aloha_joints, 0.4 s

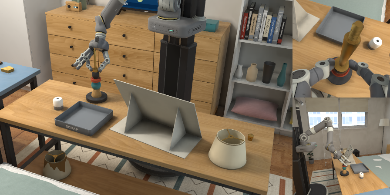R joints -13 56 -48 123 91 77 -76, 572 -127 193, 57 30 -77, 50 -86 3, 25, tips 0 -25 175, 30 110 169, 0 24 178, -30 110 169. Torso joints 830. Base. Camera 1821 1106 940, -72 -51 -47, -59 81 3
[-0.222, 0.971, -0.829, 2.148, 1.581, 1.351, -1.327, 0.17, 0.000, -0.025, 0.175, 0.030, 0.110, 0.169, 0.000, 0.024, 0.178, -0.030, 0.110, 0.169, 0.830, 0.000, 0.000, 0.000]

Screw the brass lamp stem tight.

[-0.450, 0.955, -0.867, 2.300, 2.043, 1.097, -1.031, 0.07, 0.000, 0.002, 0.163, 0.030, 0.100, 0.174, 0.000, -0.020, 0.156, -0.030, 0.099, 0.174, 0.830, 0.000, 0.000, 0.000]
